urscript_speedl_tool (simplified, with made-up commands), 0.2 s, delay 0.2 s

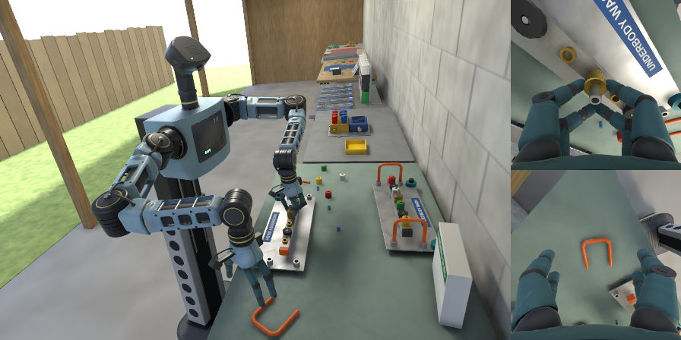R -86 588 598, 1 100 1, -63 0 77, 112, tips 18 -65 131, 19 65 131, -19 65 131, -19 -65 131. L 68 672 1038, 8 99 6, -51 0 86, 23, tips 19 19 130, 19 -20 131, -19 -5 125, -19 6 125. Base. Camera 1607, -5 43 90, 99 12 0

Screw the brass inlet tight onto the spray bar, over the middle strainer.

right: speedl(in_tool([0.000, 0.000, 0.000, 0.00, 0.00, 0.00]), a=5)
right: rq_move(0)
right: set_thumb([0.000, 0.000, 0.000])
right: set_index([0.000, 0.000, 0.000])
right: set_middle([0.000, 0.000, 0.000])
right: set_ring([0.000, 0.000, 0.000])
left: speedl(in_tool([0.002, 0.001, 0.000, 0.00, 0.04, 0.11]), a=5)
left: rq_move(210)
left: set_thumb([0.000, 0.076, 0.025])
left: set_index([0.000, -0.125, 0.055])
left: set_middle([0.000, -0.056, 0.025])
left: set_ring([0.000, 0.056, 0.025])
set_base([0.000, 0.000, 0.00])
